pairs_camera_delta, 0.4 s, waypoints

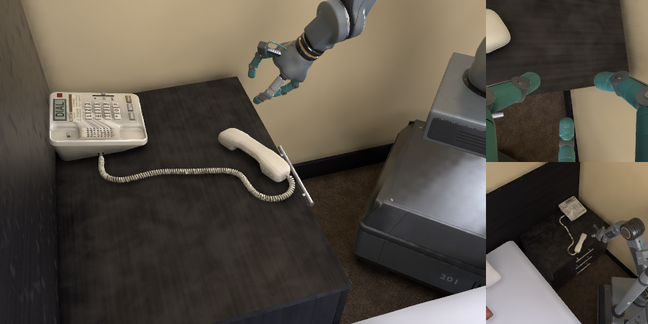R 46 -172 1094, -57 43 70, 27 -71 65, 64, tips 0 -40 146, 35 20 146, -34 19 146. Camera 815, 1 -74 -68

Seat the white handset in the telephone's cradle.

position x=-17 y=+97 z=-126 rotation rx=+18.4 ry=+5.4 rz=+5.2 index index_x=+0 index_y=+0 index_z=+0 middle middle_x=-1 middle_y=+0 middle_z=+0
